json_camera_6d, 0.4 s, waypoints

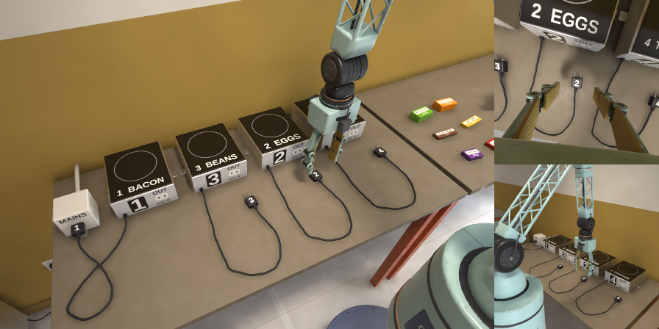R 247 -12 977, 1 69 72, 87 -37 34, 92. Base. Camera 798, -2 -69 -72
{"arm": {"position": [0.247, -0.012, 0.977], "rotation": [-0.501, -0.621, 0.603, 0.865, -0.371, 0.338], "gripper": 0.092}, "base": [0.000, 0.000, 0.000]}

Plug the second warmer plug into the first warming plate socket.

{"arm": {"position": [0.248, 0.030, 1.023], "rotation": [-0.501, -0.621, 0.603, 0.865, -0.372, 0.336], "gripper": 0.054}, "base": [0.000, 0.000, 0.000]}
